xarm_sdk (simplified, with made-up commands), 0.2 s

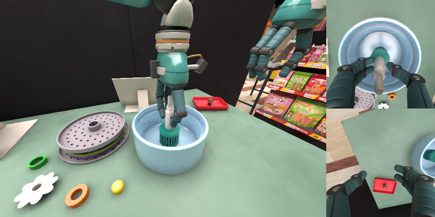R 417 -331 195, 0 0 -100, 0 100 0, 62, tips 0 -40 146, 12 39 147, -12 39 147. L 416 -76 95, 0 -1 -100, -99 -15 0, 26, tips 0 22 145, 12 -21 147, -12 -21 146. Base. Head -11 30. Camera 196 -17 251, 85 -16 -50, -19 -98 0
right.set_servo_cartesian([417.5, -330.8, 195.0, 180.0, 0.2, -179.9])
right.set_gripper_position(418)
right.move_thumb(0.0, -40.2, 145.5)
right.move_index(11.5, 38.8, 146.5)
right.move_middle(-11.5, 39.0, 146.9)
left.set_servo_cartesian([415.7, -75.8, 95.0, -179.9, -0.3, -81.1])
left.set_gripper_position(173)
left.move_thumb(0.0, 21.7, 145.1)
left.move_index(11.5, -21.1, 146.5)
left.move_middle(-11.5, -21.1, 146.5)
base.move(0.0, 0.0, 0.0)
head.move(-10.7, 30.1)

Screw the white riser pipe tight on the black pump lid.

right.set_servo_cartesian([417.5, -330.9, 195.1, 180.0, 0.3, -179.9])
right.set_gripper_position(424)
right.move_thumb(0.0, -40.4, 145.5)
right.move_index(11.5, 39.1, 146.6)
right.move_middle(-11.5, 39.8, 146.9)
left.set_servo_cartesian([415.5, -76.7, 94.9, -180.2, -0.3, -54.2])
left.set_gripper_position(177)
left.move_thumb(0.0, 21.4, 145.1)
left.move_index(11.5, -21.2, 146.5)
left.move_middle(-11.5, -21.8, 146.4)
base.move(0.0, -0.2, 0.0)
head.move(-10.5, 30.0)
